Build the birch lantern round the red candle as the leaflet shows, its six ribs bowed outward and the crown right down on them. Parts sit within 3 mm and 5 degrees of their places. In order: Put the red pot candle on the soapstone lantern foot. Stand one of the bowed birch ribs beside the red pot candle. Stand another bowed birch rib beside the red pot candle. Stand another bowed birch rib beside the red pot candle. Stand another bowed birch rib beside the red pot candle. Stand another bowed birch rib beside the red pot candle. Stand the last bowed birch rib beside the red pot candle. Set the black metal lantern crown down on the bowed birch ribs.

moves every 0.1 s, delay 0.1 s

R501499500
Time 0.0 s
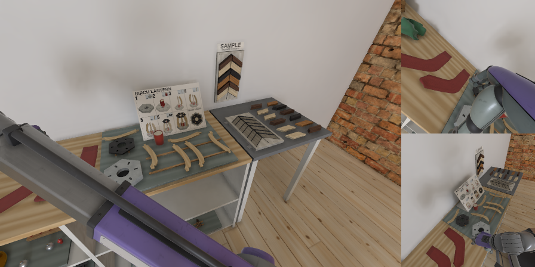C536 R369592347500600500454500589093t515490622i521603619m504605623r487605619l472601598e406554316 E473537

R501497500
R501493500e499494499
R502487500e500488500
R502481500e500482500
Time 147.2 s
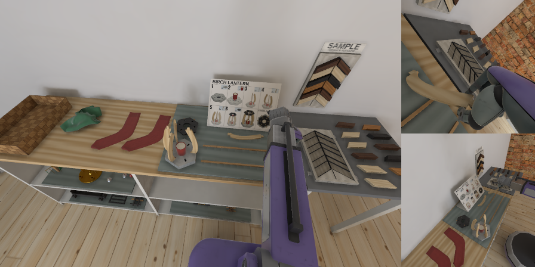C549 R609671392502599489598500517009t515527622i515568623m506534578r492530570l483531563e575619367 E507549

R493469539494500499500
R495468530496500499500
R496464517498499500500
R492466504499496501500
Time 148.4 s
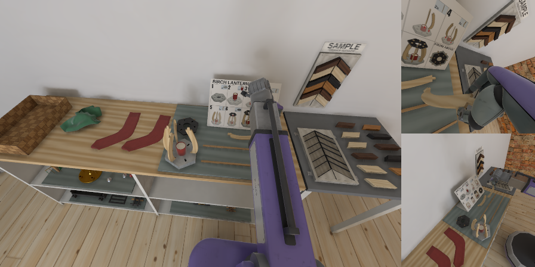C549 R574647398511597479573507568009t515526622i515568623m506534578r492530570l483531563e548600361 E507549

R444499483496472502500
R444498483496472502500
R444498483495472501500
R444499483495472501500
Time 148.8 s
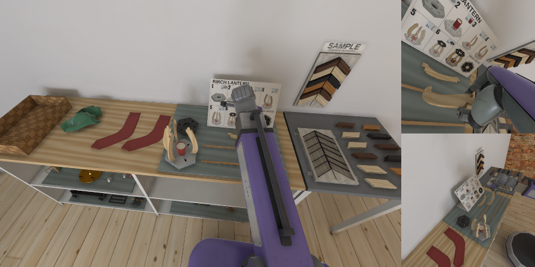C549 R551646391518596479540513591009t516527622i515568623m506534578r492530570l483531563e534599349 E507549

R443499483495471501500
R444498483496472500500
R445498483496472500500
R449499484496474500500
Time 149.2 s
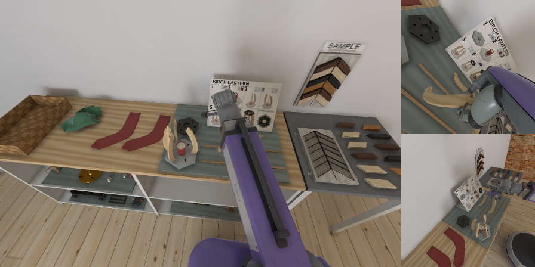C549 R526646384529594482499519598009t516527622i515568623m506534578r492530570l483531563e521598341 E507549

R455499486497478499500
R463499489497482499500
R471499491497485500500
R479499493498488500500t499506498
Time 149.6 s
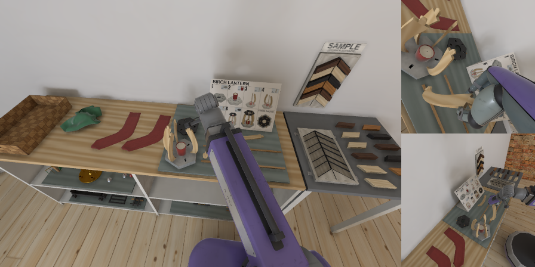C549 R508646379536593488470524592009t516527622i515568623m506534578r492530570l483531563e511597337 E507549

R487499495499493500500
R493499497500497501500
R498499499500499501500
hold
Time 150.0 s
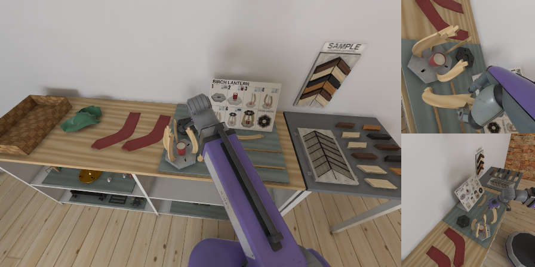C549 R503646377537592491461525589009t515527622i515568623m506534578r492530570l483531563e508597336 E507549

hold
hold
hold
R502499500
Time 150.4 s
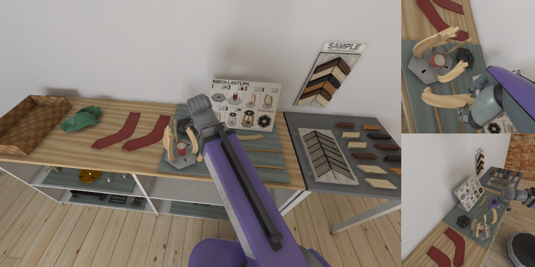C549 R503646377537592490461525589009t515527622i515568623m506534578r492530570l483531563e508597336 E507549

hold
hold
hold
R497500500500499499500t502510498i501491499m500500498r500500497l501500499
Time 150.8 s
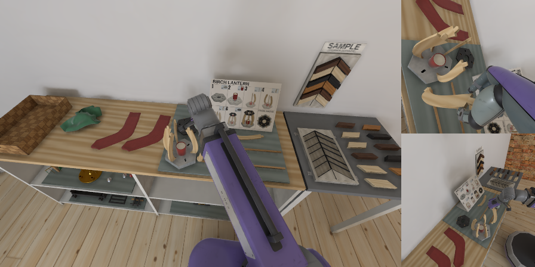C549 R503646377537593490461525589009t515527622i515568623m506534578r492530570l483531563e509597337 E507549

R492500500501498497500t502511497m500499496r500500496l501500497
R485501500501498494500i501490498m500499496r500499496l501500497
R478502501502497492500t501511497m500499496r499499496l501500497
R471504502502497492500t500511497m500500496r499500496
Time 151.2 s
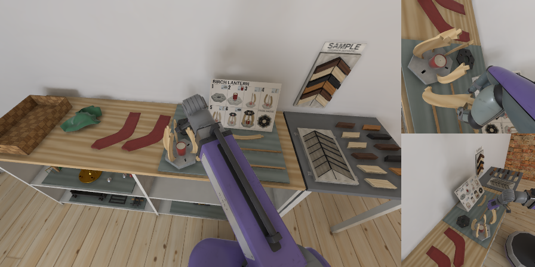C549 R498646378543590492461526588008t516527622i515567623m506533574r492529567l483531560e500598337 E507549

R468505502502498493500l500500498
R469505503501498496500
R472505502
R477504502500500500500
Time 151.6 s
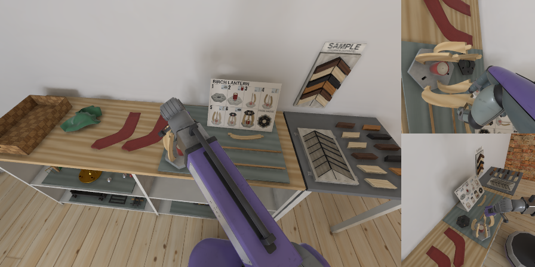C549 R485648379551586496460528587008t515527622i515567623m507533571r492529564l482531557e486600338 E507549

R482503501
R488502501
R494501500
R498500500
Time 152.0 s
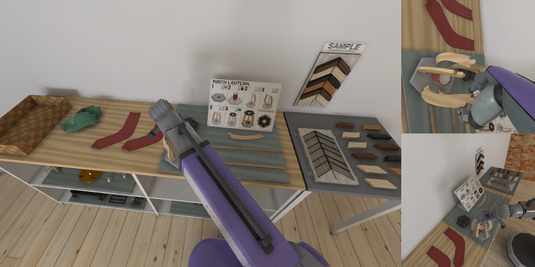C549 R478650380551586496460528587008t515527622i515568623m507533571r492529564l482531557e481601339 E507549

hold
hold
hold
R503499499
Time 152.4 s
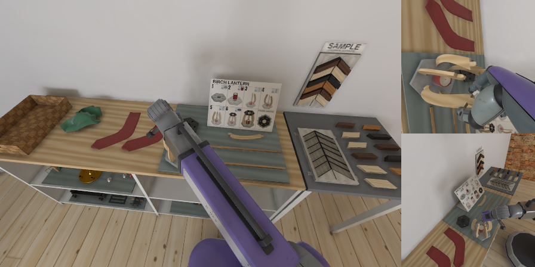C549 R477650380551586496460528587008t515527622i515568623m507533571r492529564l482531557e481601339 E507549

R505500500
R506500500
R506501500
R504501500
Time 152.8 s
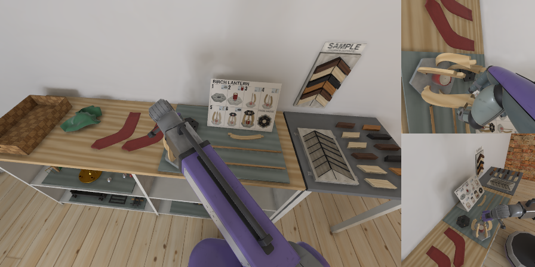C549 R479650380551586496460528587008t515527622i515568623m507533571r492529564l482531557e482602339 E507549

R503502500
R502502501
R502502501
R501502500
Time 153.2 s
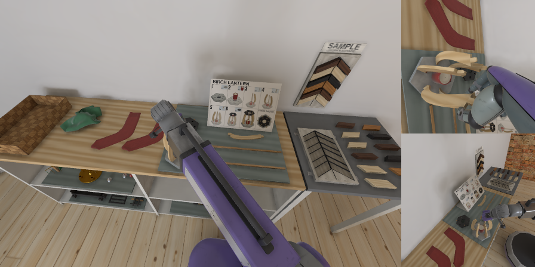C549 R480652381551586496460528587008t515527622i515568623m507533571r492529564l482531557e483603340 E507549

R501502500
R502502500
R502502500
R500502500500499499500
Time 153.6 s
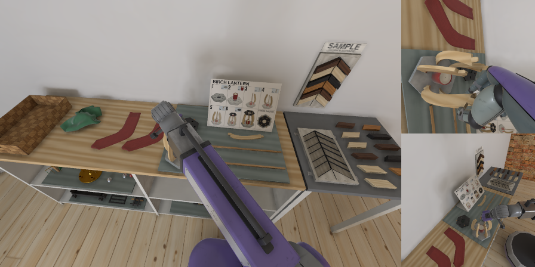C549 R480653381551586496460528587008t515527622i515568623m507533571r492529564l482531557e483604340 E507549

R498503500
R497504499500499499500
R497504499500499498500
R498504499
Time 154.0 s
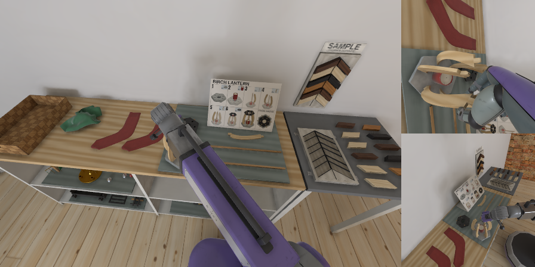C549 R479655381552585496459529587008t515527622i515568623m507533571r492529564l482531557e481606340 E507549

R500504499
R501504499
R501505500500499500500
R501503500
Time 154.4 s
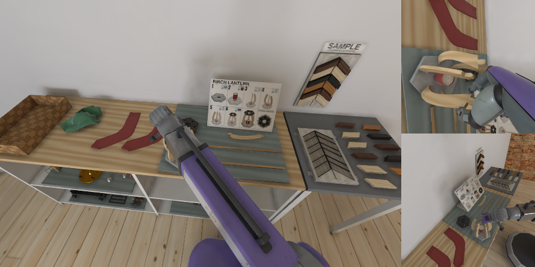C549 R479657381553585497459529587008t515527622i515567623m507533571r492529564l482531557e481608340 E507549

R501498499500500500500
hold
hold
hold
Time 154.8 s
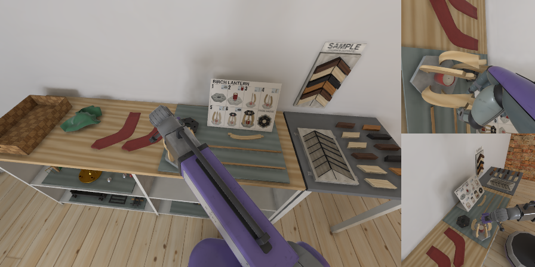C549 R478657381554584497459529586008t515527622i515567623m507533571r492529564l482531557e481607340 E507549

R501499500
hold
Rt501508498i501493499m500500499r500500499
Rt500503500i500498500
Rt500499500i500501500m500500501r499500500l500500501
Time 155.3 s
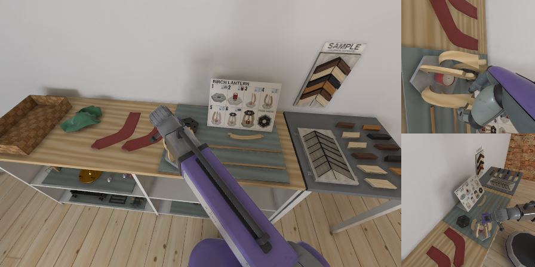C549 R478657381554584497459529586008t515527622i515568623m507533571r492529564l482531557e481607340 E507549

Rm500500501r499500500l500500501
Rt500499500r500501500l501500500
Rt500499500i500501500r501500500l501500500
Rt500497500i500503500
